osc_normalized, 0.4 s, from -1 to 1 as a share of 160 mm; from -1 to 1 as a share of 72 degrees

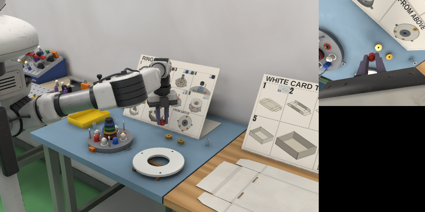R 755 -151 85, 0 0 -100, 78 -62 0, 20. Base. Camera -219 -927 668, 72 58 -38, 62 -78 -2

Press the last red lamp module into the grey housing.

[-0.329, 0.503, -0.028, -0.008, -0.002, -0.274, 1.00, 0.000, 0.000, 0.000]
